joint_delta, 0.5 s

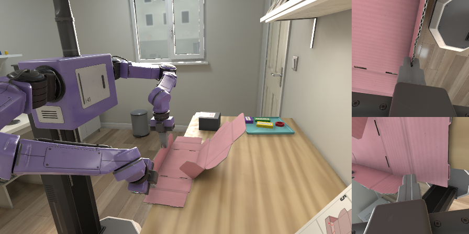R joints 73 75 80 114 -50 -54 32, 415 -201 863, 0 65 -76, 1 -76 -65, 0. L joints 80 33 82 117 -75 -98 26, 388 52 882, 3 0 -100, -100 -1 -3, 3. Torso joints 776. Base. Camera 658 -762 1305, -24 91 -33, 97 24 -5

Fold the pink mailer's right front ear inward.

R497461463545402577565500 L499501501499501501497497
